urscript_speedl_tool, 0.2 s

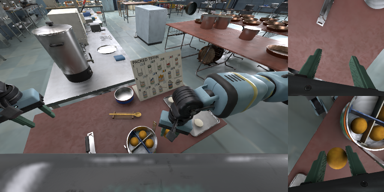R 105 433 151, -11 99 -13, -95 -6 29, 38. L -399 341 179, 0 100 0, -77 0 -63, 56. Base. Head 0 49. Camera 588, 0 75 66, 100 0 0

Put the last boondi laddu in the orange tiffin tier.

speedl(in_tool([0.187, 0.199, 0.020, 0.01, 0.02, -0.21]), a=5) # right
rq_move(170) # right
speedl(in_tool([0.000, 0.000, 0.000, 0.00, 0.00, 0.00]), a=5) # left
rq_move(126) # left
set_base([0.000, 0.000, 0.00])
set_head([0.00, 0.00])
